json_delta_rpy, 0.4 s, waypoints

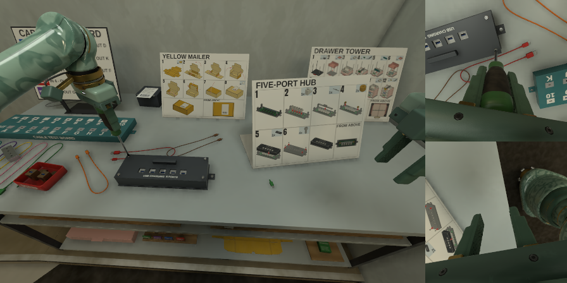R 376 -322 233, 0 0 -100, -100 0 0, 38. L 537 314 190, 1 1 -100, 49 87 1, 29. Base. Camera 173 3 467, 74 4 -68, 5 -100 0

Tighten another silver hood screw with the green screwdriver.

{"right": {"position": {"x": 1.3, "y": 0.4, "z": -0.5}, "rotation": {"roll": 0.0, "pitch": 0.1, "yaw": 0.0}}, "left": {"position": {"x": 1.7, "y": 0.4, "z": -4.6}, "rotation": {"roll": 0.0, "pitch": 0.9, "yaw": -51.5}, "grip": 0.17}}
